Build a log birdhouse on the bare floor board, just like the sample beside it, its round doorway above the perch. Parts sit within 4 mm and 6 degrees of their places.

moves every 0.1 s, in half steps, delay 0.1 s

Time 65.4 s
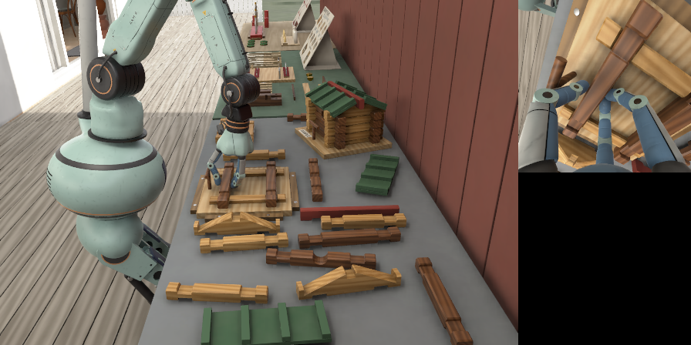C526 R475638532484599500599516501021t500464647i507506647m491506646e451501559

Rt500486499i528514499m476513500
Rt500487499i522511499m481511500
Rt500489499i512506500m489506500
hold
Rt500492500
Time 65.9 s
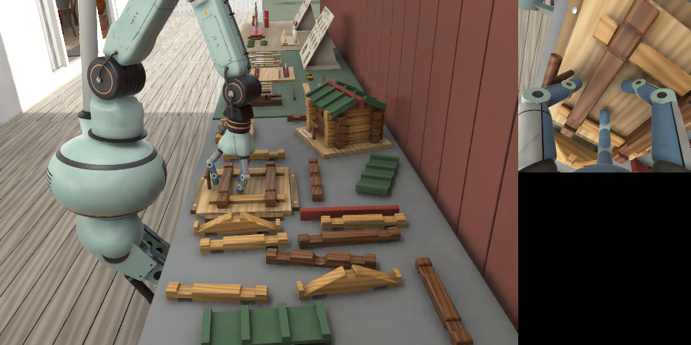C526 R476638532484599500599516501063t500454646i532519647m469518646e452502559

Rt500492500
hold
Rt500492500
Rt500503500
Rt500504500
Rt500505500
R496500499499500497500t500505500
R497502501t500504500
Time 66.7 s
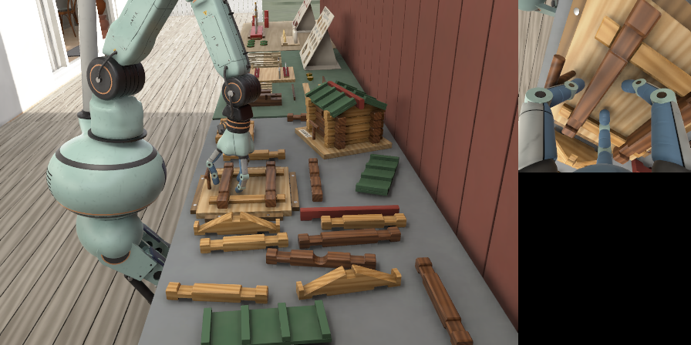C526 R475638532484599500599516501059t500460646i532519647m469518646e451501559

Rt500502500i497498499m503498500
Rt500504499i492495498m508496498
Rt500501500i501500500m499500500
R500498500t500500501
hold
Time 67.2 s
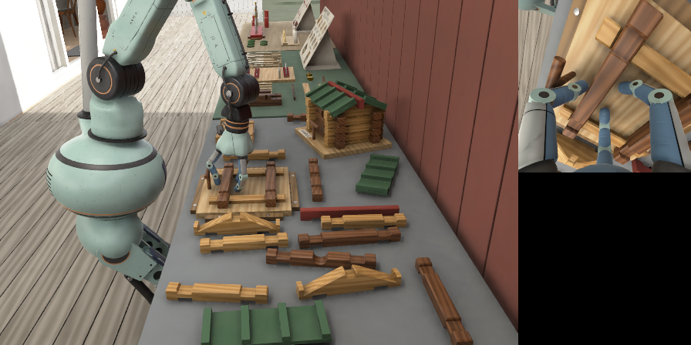C526 R475638532485599500599515501055t500463647i531517646m470517646e451501560

hold
hold
R500484500
R500464500
R501446496500496500500
R501442491503492499500t500501499
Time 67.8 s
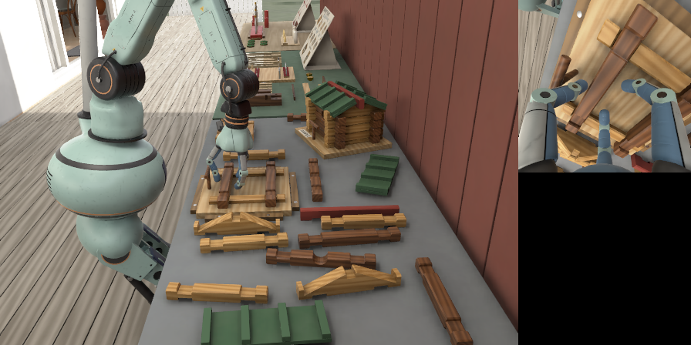C526 R475631532485599499599515502057t500463647i532518646m469518646e446497562

R504458476503482499500t500505499i495497499m504498500
R507480457504468498500t500503500i498499500m502499501
R512494436507452497500t500503499i496498499m504498499
R513502420508440496500t500499500i500500501m501500500
R513506412507434493500t500499500
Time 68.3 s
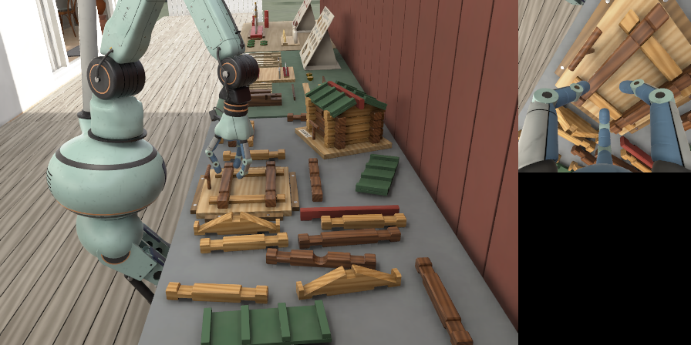C526 R477625521487599500594512531049t500467646i528516646m472516646e444497557

R514504411506432492500t500499501m499501501
R514504411504432493500
R514504411504432493500
R514506413504434493500
R514506411502432494500
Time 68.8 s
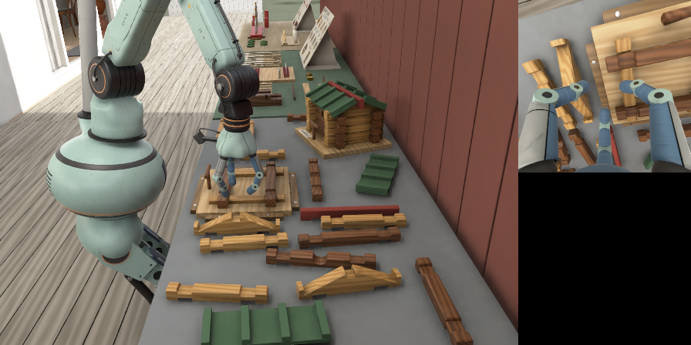C526 R481626496494600501558503582052t500466647i529517647m471517647e447504543

R514504413500432493500
R512504417500434493500
R510514430499444494500
R510522442499456494500
R507524461501472496500
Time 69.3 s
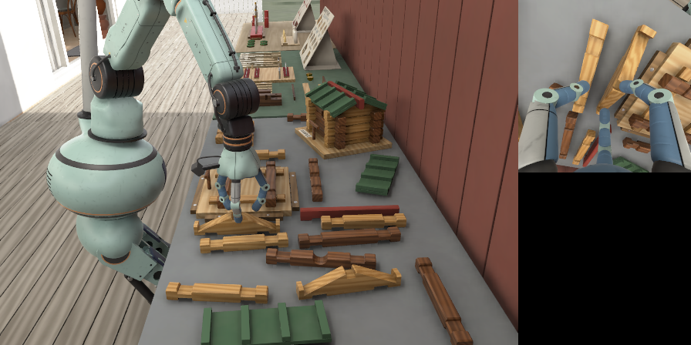C526 R485630473499600500500500600051t500466647i529517647m471517647e448513530

R504522479499484497500
R501512491498492499500
hold
hold
hold
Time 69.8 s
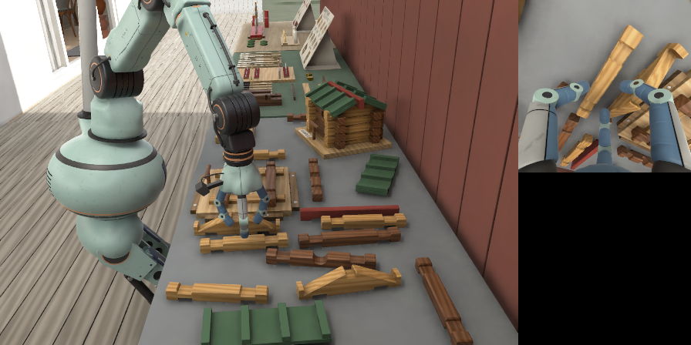C526 R485633470500600500492500600051t500466647i529517647m471517647e449516527

R499514502
R497528501
R497536501
R498538499t500505500i495497500m505497500
R500532500
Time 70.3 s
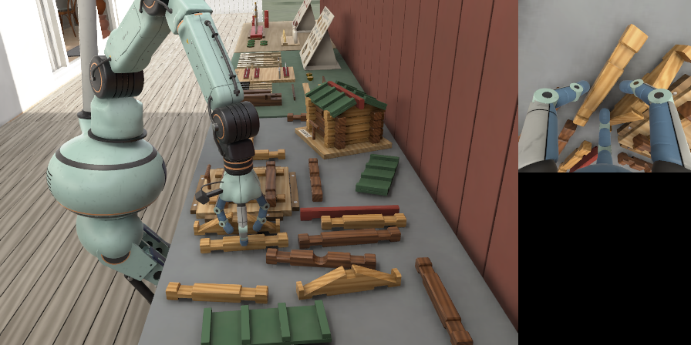C526 R485640470500600500492500600049t500467647i528516647m472516647e451520525

R500522500t500506500i495497500m505497500
R500510500t500505500i495497500m505497500
Rt500505500i495497500m505497500
Rt500501500i494497500m505497500
Ri494496499m500499499
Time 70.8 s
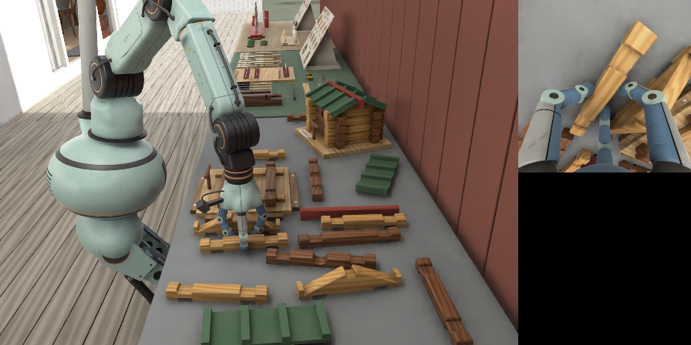C526 R485643470500600500492500600035t500473647i521513648m479513647e451521524

Ri494496499
Rt500503499i498498499m502498499
Rt500507498i496496498m507496498
Rt500510496i492494495m511494496
Rt500510496i491493495m510494496
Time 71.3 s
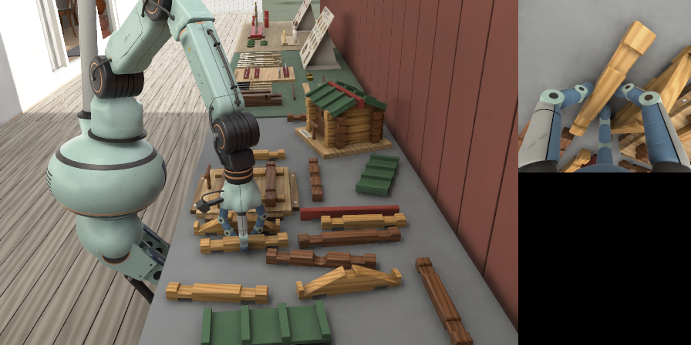C526 R485643470500600500492500600028t500474647i516511646m483512646e451521524

Rt500510496m505494497
Rt500509497i497493498m501494499
Ri499493499
Rm499493500
hold
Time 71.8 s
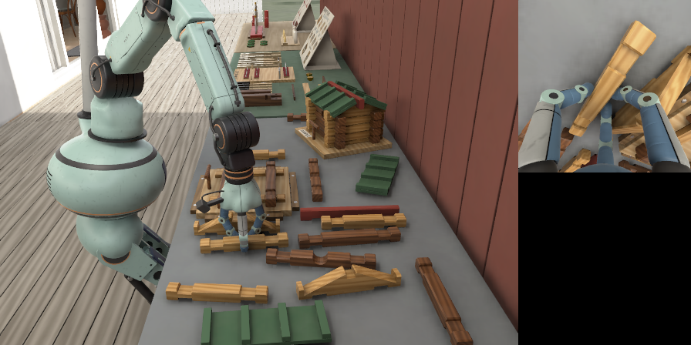C526 R485643470500600500492500600025t500473647i513511645m486511645e451521524

R500498500i500492498
R500482500
R501462503
R501438513t500511496i501492499
R500422529m499493499
